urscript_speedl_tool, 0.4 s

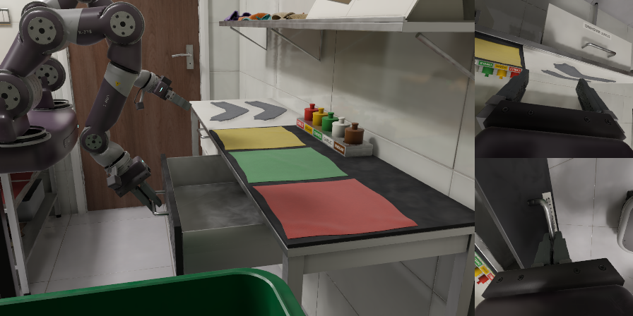R -215 444 981, 55 82 12, -80 57 -19, 10. L -197 274 1474, 74 58 35, -43 0 90, 94. Base. Camera 1208, 0 31 95, 100 0 0

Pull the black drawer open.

speedl(in_tool([0.000, 0.021, -0.014, -0.12, -0.01, -0.01]), a=5) # right
rq_move(255) # right
speedl(in_tool([0.000, 0.000, 0.000, 0.00, 0.00, 0.00]), a=5) # left
rq_move(0) # left
set_base([0.000, 0.000, 0.000])
